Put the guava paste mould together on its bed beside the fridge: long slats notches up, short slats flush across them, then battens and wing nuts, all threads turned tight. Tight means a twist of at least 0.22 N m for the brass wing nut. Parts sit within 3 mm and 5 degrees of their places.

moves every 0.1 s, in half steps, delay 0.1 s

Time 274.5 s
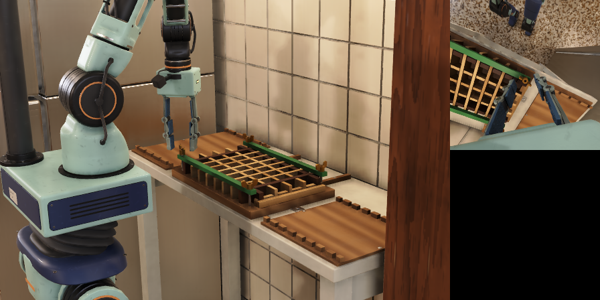C517 R469625679500600499404500528047e471496615

hold
hold
R500500500500500500460
R500500500500500500460
R500500500500500500460
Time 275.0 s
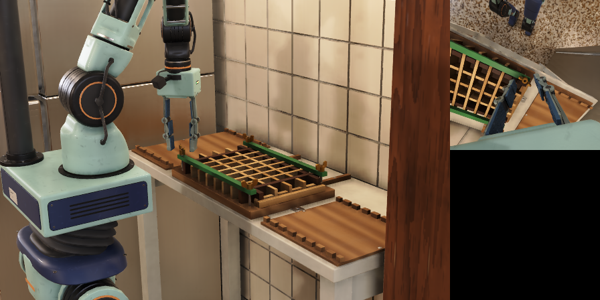C517 R469625679500600499404500528040e471496615

R500500500500500500460
hold
hold
hold
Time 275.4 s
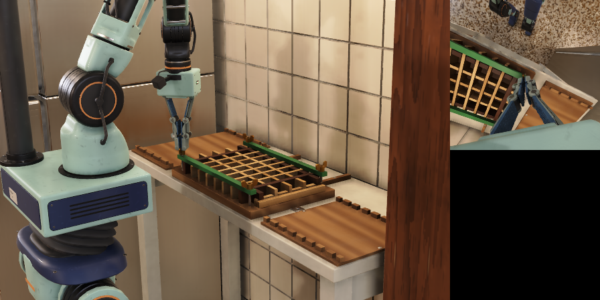C517 R469625679500600499404500528004e471496615

hold
R498498500500524500500
R498498500500570500500
R498498500500602500500
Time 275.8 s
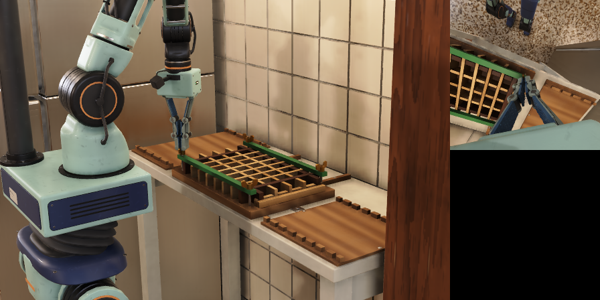C517 R469625679500600499419500558003e469495616

R498498500500610500500
R498498500500610500500
R498498500500610500500
R498498500500612500500
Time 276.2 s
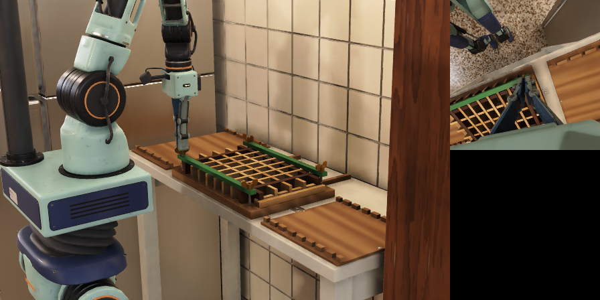C517 R469625679499600499478501598003e462493618

R498498500500612500500
R498498502500612500500
R498498502500612500500
R498498502500610500500
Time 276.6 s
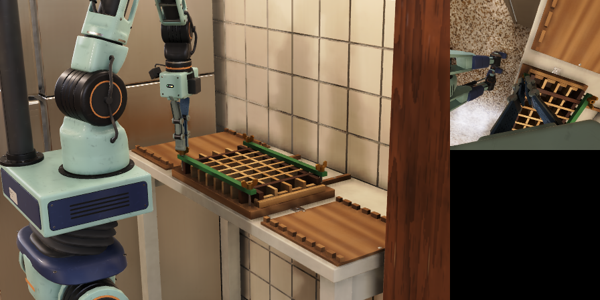C517 R469625679499600499558501581003e457492619

R498498502500612500500
R498498502500612500500
R498498502500610500500
R498498502500612500500
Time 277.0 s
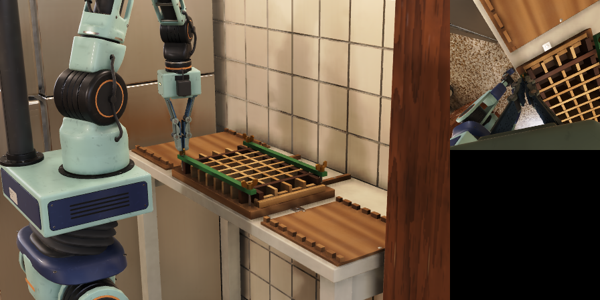C517 R469625679500600500599500512003e453491621

R498498502500612500500
R498498502500610500500
R498498502500612500500
R498498502500610500500
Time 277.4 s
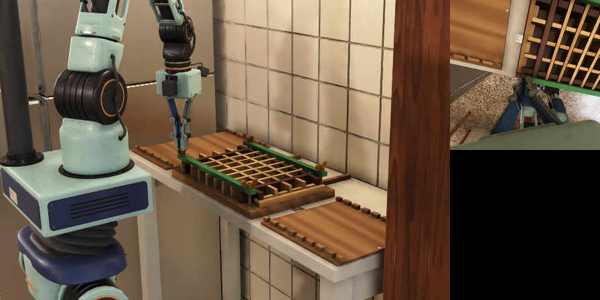C517 R469626679500600499568499426003e449491623

R498498502500610500500
R498498502500612500500
R498498502500614500500
R498498502500612500500
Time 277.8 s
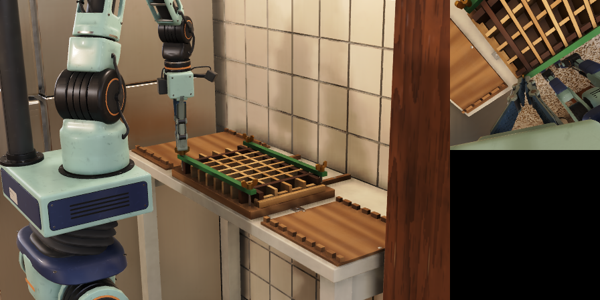C517 R469625679500600499490499401003e445491624

R498498500500610500500
R496498499500610500500
R496498499500612500500
R496498499500612500500e475502513
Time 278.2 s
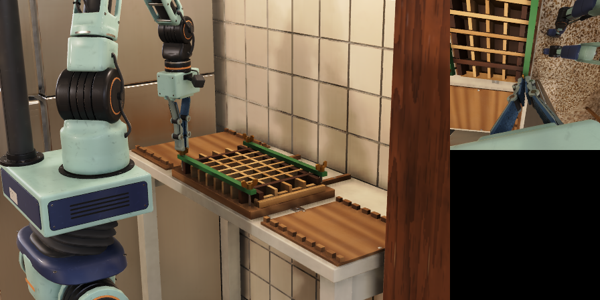C517 R470625679500600499426499432003e441491626

R496498499500612500500
R496498499498610500500
R496500499500612502500
R496498499500586500500
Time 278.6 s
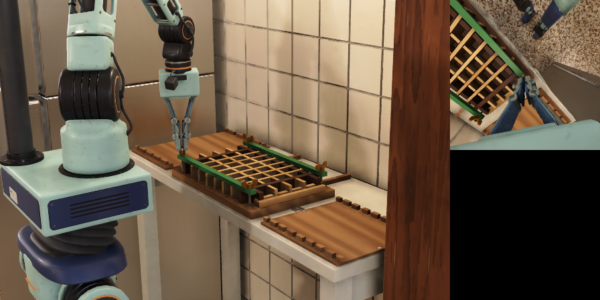C517 R470625679500600499401500510003e436492628

R496498499498540500500
hold
R496498499500500502500
hold
